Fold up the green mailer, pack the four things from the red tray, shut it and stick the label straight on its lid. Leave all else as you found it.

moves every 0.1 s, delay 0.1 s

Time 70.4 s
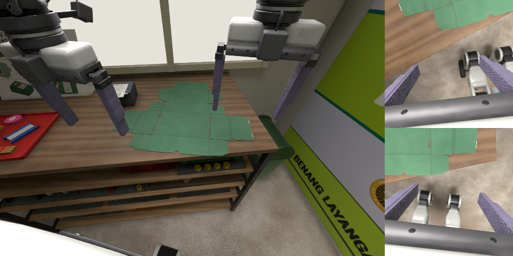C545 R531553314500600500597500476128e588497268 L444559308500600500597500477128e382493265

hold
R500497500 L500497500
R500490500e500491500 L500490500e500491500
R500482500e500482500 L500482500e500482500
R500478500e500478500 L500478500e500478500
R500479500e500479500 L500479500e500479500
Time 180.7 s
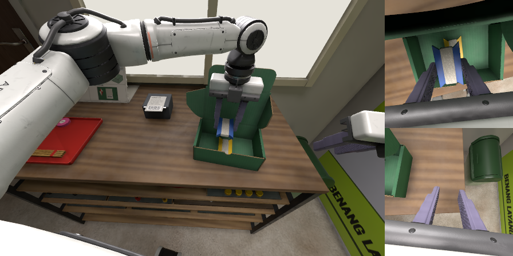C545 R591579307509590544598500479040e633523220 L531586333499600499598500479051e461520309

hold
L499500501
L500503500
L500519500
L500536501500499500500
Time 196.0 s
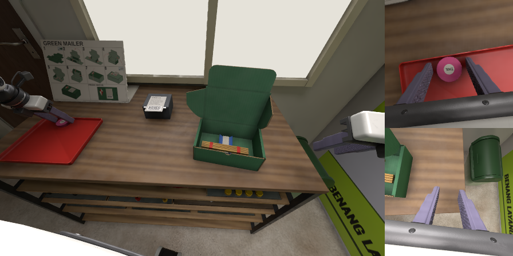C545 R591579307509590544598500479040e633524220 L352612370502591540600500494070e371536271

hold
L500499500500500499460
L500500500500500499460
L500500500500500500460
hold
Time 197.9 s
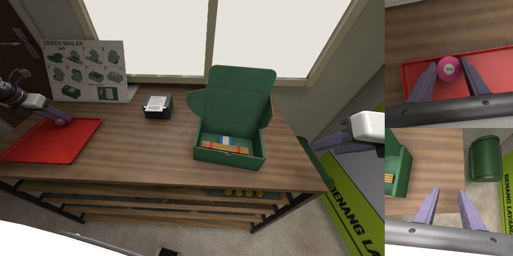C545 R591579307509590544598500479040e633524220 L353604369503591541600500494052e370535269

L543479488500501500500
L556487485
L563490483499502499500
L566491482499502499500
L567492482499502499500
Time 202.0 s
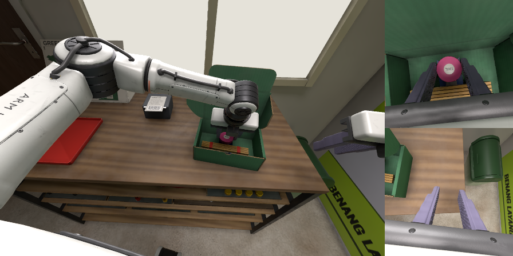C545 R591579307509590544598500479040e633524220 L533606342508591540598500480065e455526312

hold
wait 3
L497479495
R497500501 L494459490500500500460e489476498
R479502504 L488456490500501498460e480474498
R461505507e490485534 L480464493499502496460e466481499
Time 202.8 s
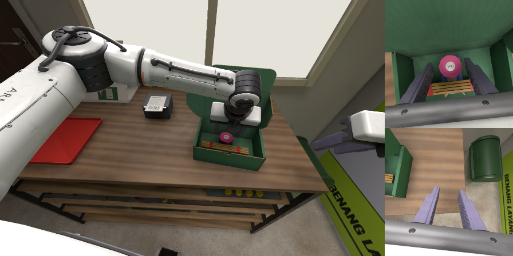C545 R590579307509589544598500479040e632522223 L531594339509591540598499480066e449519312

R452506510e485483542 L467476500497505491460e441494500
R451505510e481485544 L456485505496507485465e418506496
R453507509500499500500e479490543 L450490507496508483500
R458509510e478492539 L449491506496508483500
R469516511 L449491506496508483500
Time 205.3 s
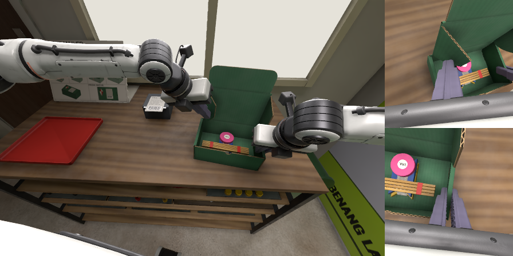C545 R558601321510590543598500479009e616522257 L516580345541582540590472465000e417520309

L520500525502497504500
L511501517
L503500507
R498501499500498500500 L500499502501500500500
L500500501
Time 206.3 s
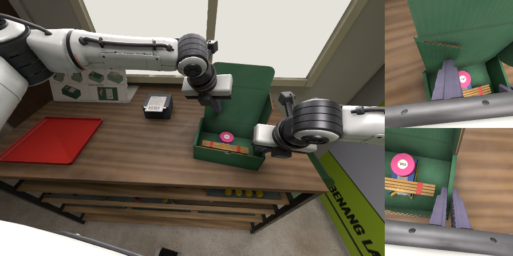C545 R558601321510590543598500479009e616522257 L521580349535583544592478468000e422519310

L486498470500501498500e482498494
L486499470e481498494
L485495472500504499500e479498492
L484478482502517499500e464499485
R500501500 L483460494506530498540e453500477
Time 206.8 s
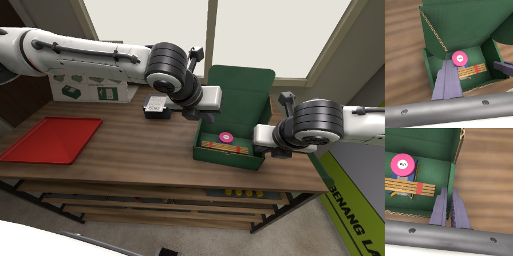C545 R558600321509590544598500480009e616522257 L513577333540581542589476462000e408518305

L485455504508534498500e457503477
L488459509508534498500e470508483
L491463515508533498500e484512492
L492465520508532498500e497521503
L495469523508533498500e511521512
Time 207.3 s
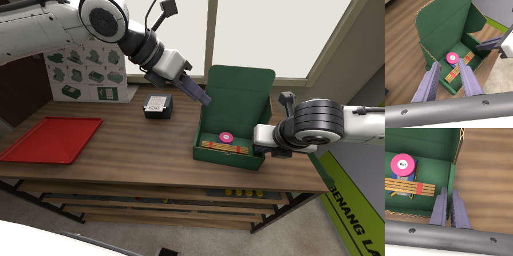C545 R558600321509590544598500480009e616522257 L506555337563575521548482414040e395523299

L500472523508534498500e525511518
L508476522508531498500e536501521
L518483521507525498500e543495521
L526489520506519499500
L531492520505516499500
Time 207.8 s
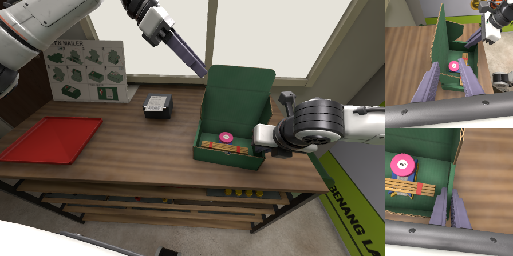C545 R558601321509589544598500480009e616522257 L510542349570571491495493400040e415524309

L527496516504512499500
L515499508503506500500
hold
hold
hold
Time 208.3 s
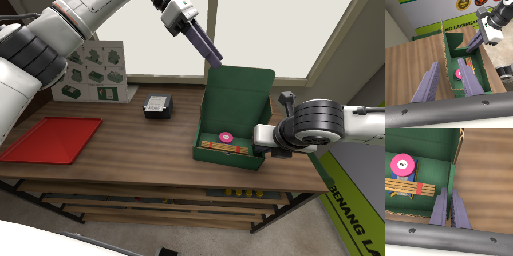C545 R558601321509589544598500480009e616522257 L519540354569570484479498402040e428522312

L508510499
L517520498500500500472
L523525496
L524524495
L521522495
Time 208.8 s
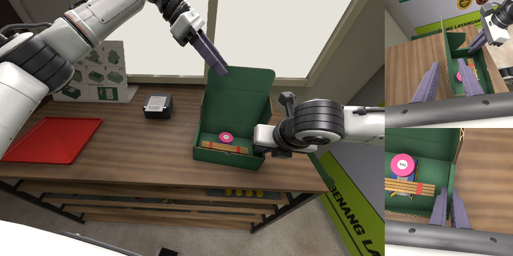C545 R558601321509589544598500480009e616522257 L527548353569571484479498402020e431527313

L516517496501500500500
L509509497507500499500e490504498
L502504498515499497500e475503497
L498501497523499495500e463505494
L498501495529500494500
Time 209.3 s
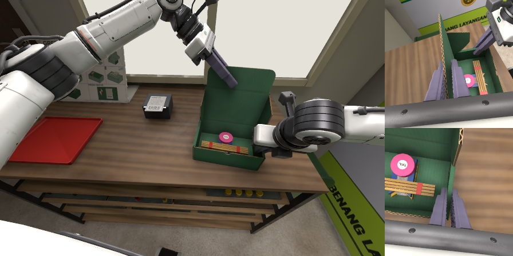C545 R558601321509589544598500480009e616522257 L532555351571570496481514403012e423531312

L498502495533500493500
L499503495535500493500e462507487
L499505496533500493500e470506488
L499506497530501494500e477508490
Re500499500 L499507497529501494500e483522491
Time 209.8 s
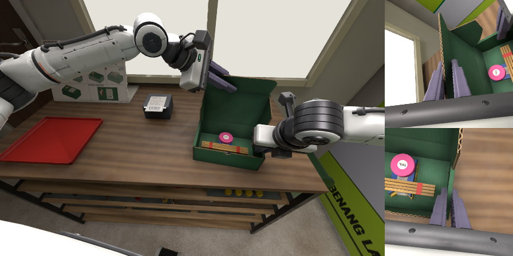C545 R558601321509589544598500480009e616522257 L532556348579551534486570430014e405534306

L500508498529500494500e489544492
L500507500529500493500e493555490
L500506501530499493500e495556486
L499506502531499493500
L500506502531499493500
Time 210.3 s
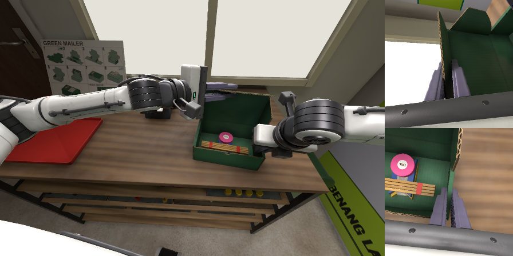C545 R558601321509589544598500480009e616522257 L531558346584516553495597478013e401560299

L500507503529499493500
L492507499520499496511
L480506491506499499500
L472502486497499500500
L470501484494499501500
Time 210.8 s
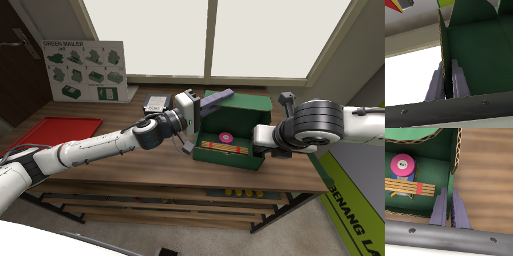C545 R558601321509589544598500480009e616522257 L526560342584492554502599511012e396575287

L470500484494499501500
L470501483494499501500
L474497489491500502531
L482490499485500503500
L487486506481499505500
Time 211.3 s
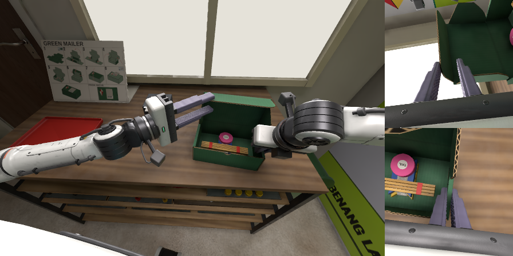C545 R558601321509589544598500480009e616522257 L511558334584503555499600496055e381560281

L488485507480499506500
L488485506480499505500
L488485506480499505500
L489485505480499505500
L490485506478499506500
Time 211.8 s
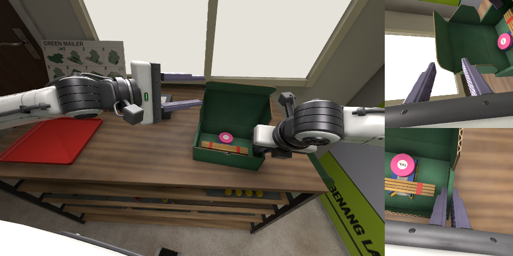C545 R558601321509589544598500480009e616522257 L504550338581531551491591460055e378539284

L494484509474499507500
L499482511470499507500
L508484514468499507500
L517487516468499508500
L524490518470499508500
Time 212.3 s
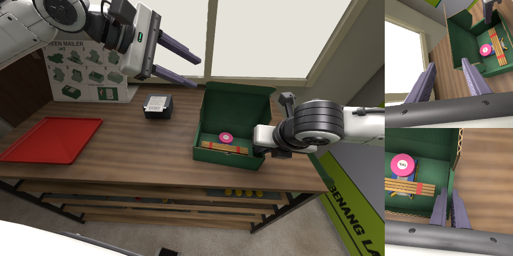C545 R558601321509589544598500480009e616522257 L504541344574562527482557420055e395528299

L526492519472498507500
L523494518475498506500
L520495515479498506500
L518496513481498505500
L521499511486498504500
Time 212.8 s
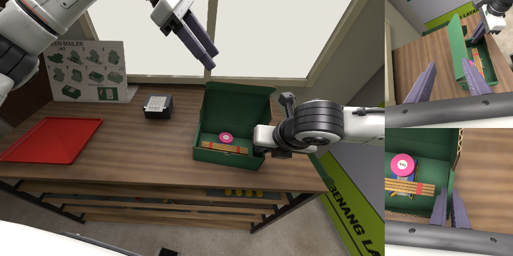C545 R558601321509589544598500480009e616522257 L517537352565576493478510403055e427518311

L525503507493498502500e536491501
L521504504
L510502503
hold
hold
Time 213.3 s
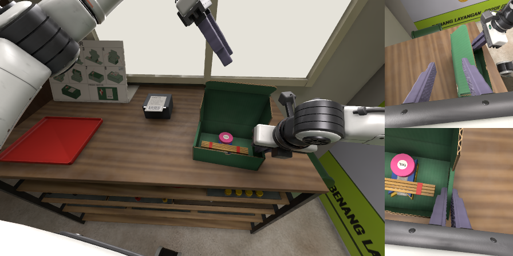C545 R558601321509589544598500480009e616522257 L526537354563577486480499402055e438516311

hold
L499512497
L498524492
L497528490
L497525488
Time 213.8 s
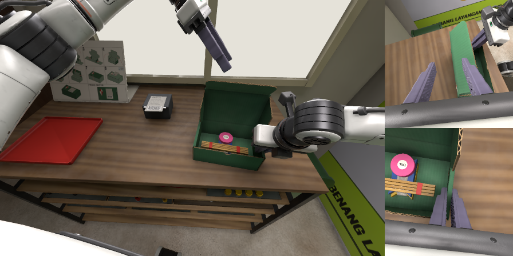C545 R558601321509589544598500480009e616522257 L525544352563577487480500402055e432521312

L497523484
L496522482e477511497
L496523482
L496524484501501500492
L497523487503501500500
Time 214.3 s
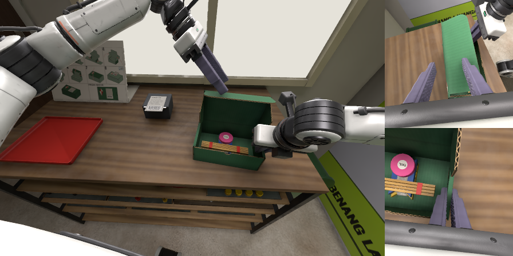C545 R558600321509589544598500480009e616522257 L524556343563576487480500402056e421528311

L497521489506500500483
L498521493506500500500
L499520497505500500500
L499515499503500500500
hold
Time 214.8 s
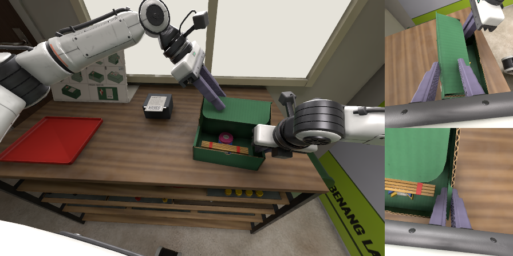C545 R558600321509589544598500480009e616522257 L523565338565576494480509402040e414533309

hold
hold
L500507505486500504507
L501510509473500507500
R500501500500500500527e500499500 L502510508472501507500e544501511
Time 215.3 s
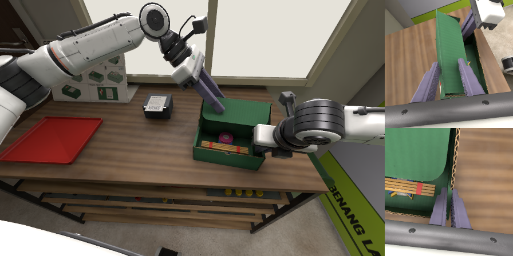C545 R558600321509589544598500480009e616522257 L523566340563576484480496402040e421534312

L501507504484501504500e526499505
L500504501495500502500
hold
hold
hold
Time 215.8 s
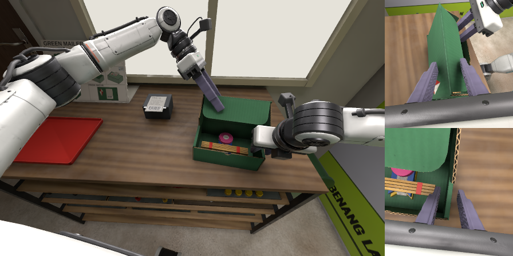C545 R558601321509589544598500480036e616522257 L523568341559574468480475405048e428533313

R500494498
R499479491
R502467485499498500510 L500502500501500500500
R511467484498490499500 L499504496505500499500
R522472488498482499500 L499506492509500498500
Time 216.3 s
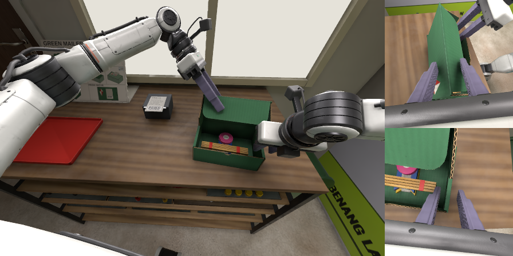C545 R558591317508590544599500483036e620518250 L523569340560574469480476405048e426534313

R532478491497476498500 L498509489514500498500
R536483494496471497500 L497511487517500497500
R531488498496469497500 L497513486518500497500
R523491502496469497500 L497514487518500497500
R516495504496469497500 L497515488518501497500
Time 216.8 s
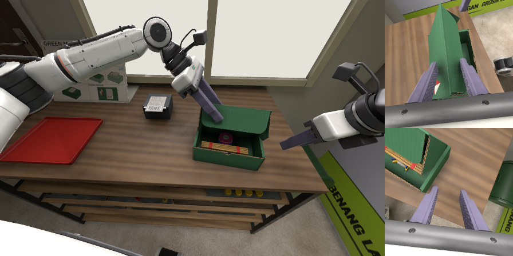C545 R574581313490592538594497533046e630521230 L522573334564576492481507402048e409536308

R511497506496469497500e499499503 L497517488518501497500e477502490
R508498508497469497500 L497518489519501497500
R508497508497468497500 L497518491519500497500
R508498507496468497500 L497519492518500497500
R508498507496469497500 L498519493518501497500
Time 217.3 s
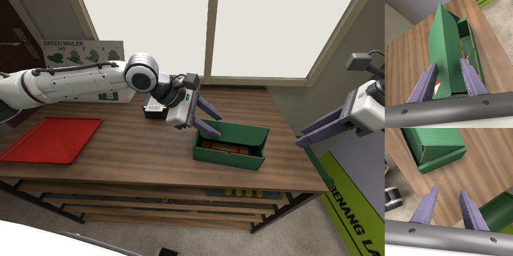C545 R580579316476595521559497580046e628522236 L520581328569569519482542411048e399539302

R508499507497469497500 L498519495518501496500
R508499506498473497500e489496521 L499517495514500497512
R504499504499485498500 L498510495500500500500
R501499501500495499500 L498503495488500503500
R501500500 L499499495483500504500
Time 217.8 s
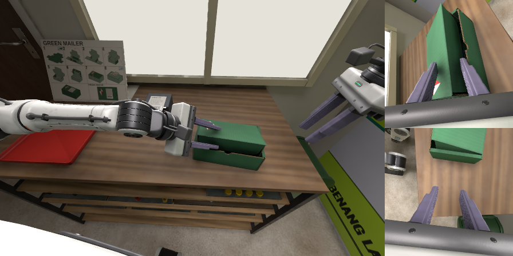C545 R583578319474596505520500598046e624520245 L520588324572562530484558420049e396544300

L499499494483500504500
L499499494483500504500
L499499494483500504500
L499499494483500504500e509491506
L499499495483500504500e509493506
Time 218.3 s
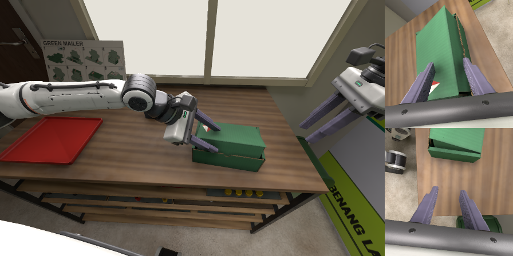C545 R584578319475597505520500598046e624521245 L519587321568573509481529406061e400538303

L499502496483500504500
L500506498483500504500
L500510498483500503500
L500512499486500503500
L500513499491500502500
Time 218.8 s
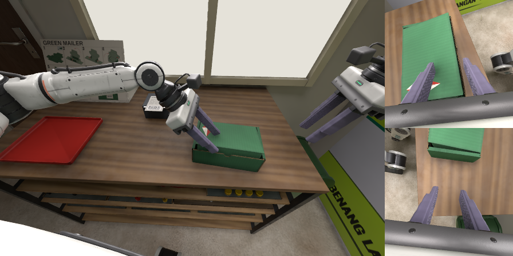C545 R584577319475597505520500598046e624520245 L519589319563576485480497402060e406540306

L500511499
hold
hold
L500504499499500501500
hold
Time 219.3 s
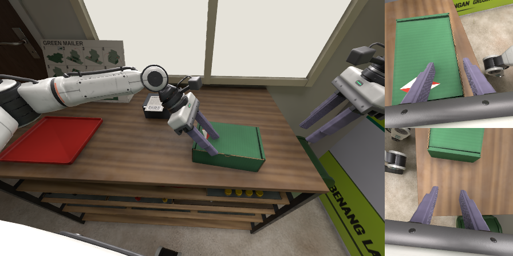C545 R584577319475597505520500598046e624520245 L519592319562576481480492402060e406542306

R497501501 L498499499
R488501505 L493486500
R480501509 L484475504502499501484
R477501511500499500500 L471475509510496504500
R478502511 L459484513517494507500e466479480
R478502510 L449491516523493508500e460482472
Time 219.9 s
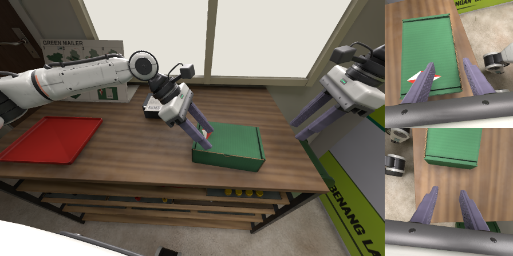C545 R575578323474597505519500598046e620520251 L509583322559580491484501401053e396535301

R477502509 L444494519525492508500e461486467
R477502510500499500500 L444496523525491509500
R478501511 L446498528524491509500
R478501510 L449500533522492508500
R480501509e489495510 L451501537520493508500
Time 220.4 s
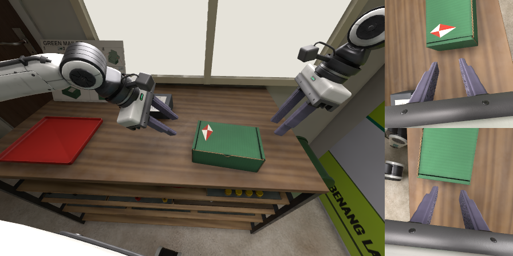C545 R563579329474597504518501598046e613520260 L479581334544581538496544410045e377533282

R489501505e494496505 L453502540520493507500
L457503541519493507500
L464506538518494507500
L475511535516495506500
L489516530512495504500
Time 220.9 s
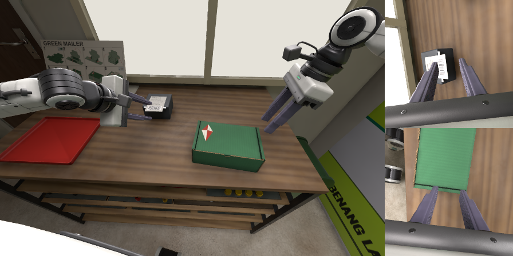C545 R559580330475597504518500598046e611519261 L456583356528567569498572431045e371537273

L500518523508497502500
L503511512504499501500
hold
L500500500
hold
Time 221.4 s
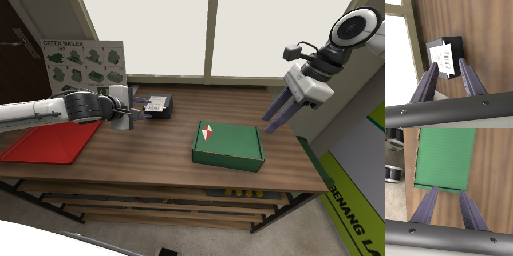C545 R559580330474597504518500598046e611519261 L455589363524560576498579438045e374539277

L501502503
L503508510
L505513516
L505514517
L504511513
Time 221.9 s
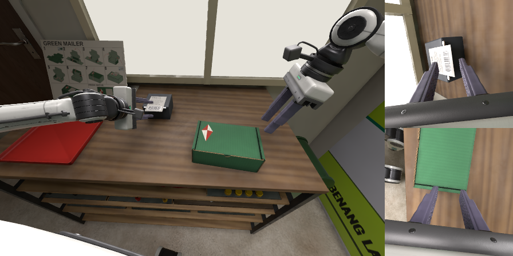C545 R559580330474597504518500598046e611519261 L457593368524561576498578438045e377540281

L502505506
hold
L500500500
L500500500500500500460
L500500500500500500460
L500500500500500500460
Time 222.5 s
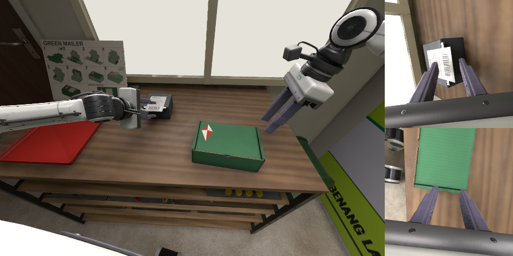C545 R559580330474597504518500598046e611519261 L458595371524560576498579438045e378541282

hold
L500500500500500500472
hold
R500501501
hold
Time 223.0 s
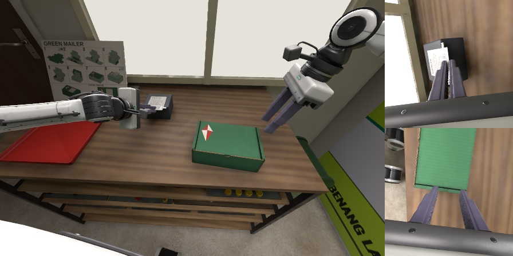C545 R559580330474597505518500598046e611519261 L458594370524560576498579438004e377541282

hold
hold
hold
hold
L500498505
